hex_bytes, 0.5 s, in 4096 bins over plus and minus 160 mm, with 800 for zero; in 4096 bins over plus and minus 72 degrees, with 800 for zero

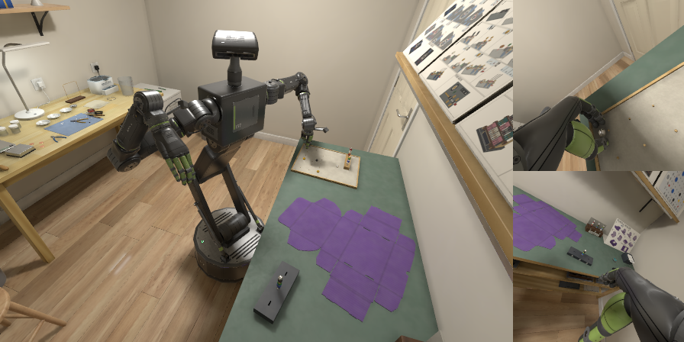R -211 493 643, 0 100 0, 72 0 -69, 96, tips 15 -12 123, 21 106 124, 4 106 125, -13 107 122, -28 104 102. L 376 806 1369, 1 100 0, -30 0 -95, 22, tips 15 -29 125, 24 -64 125, 7 -67 126, -10 -41 63, -22 -40 57. Base. Camera 835, 4 60 80, 100 -6 0

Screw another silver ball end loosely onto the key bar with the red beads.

8028058008008008000008008008008008008008008008008008008008008008008047FC79B800800800C1F7FF7EB7FF8038208007F481E8008008018127FE80080C800800800
